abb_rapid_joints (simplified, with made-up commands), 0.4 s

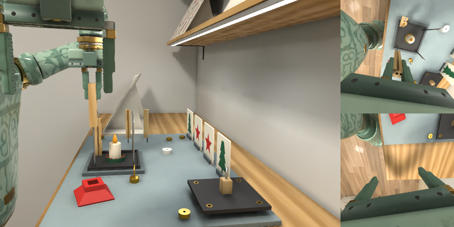R joints 137 65 -88 117 -118 149 -102, 362 -301 293, -1 1 -100, 98 18 -1, 110. L joints 121 28 -79 118 -106 122 -39, 356 76 235, 0 0 -100, 100 -1 0, 19. Torso joints 276. Base. Camera 447 -678 322, 16 97 -18, 99 -16 2
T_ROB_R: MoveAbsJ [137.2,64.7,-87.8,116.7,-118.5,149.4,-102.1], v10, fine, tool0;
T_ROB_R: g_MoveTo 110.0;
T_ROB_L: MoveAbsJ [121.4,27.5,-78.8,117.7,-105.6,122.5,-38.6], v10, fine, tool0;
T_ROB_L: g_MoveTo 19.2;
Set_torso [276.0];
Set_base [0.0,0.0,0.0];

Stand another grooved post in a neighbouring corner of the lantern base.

T_ROB_L: MoveAbsJ [116.6,28.0,-80.9,121.6,-108.7,118.5,-34.6], v100, fine, tool0;
T_ROB_L: g_MoveTo 0.0;
Set_base [0.0,-0.2,0.0];
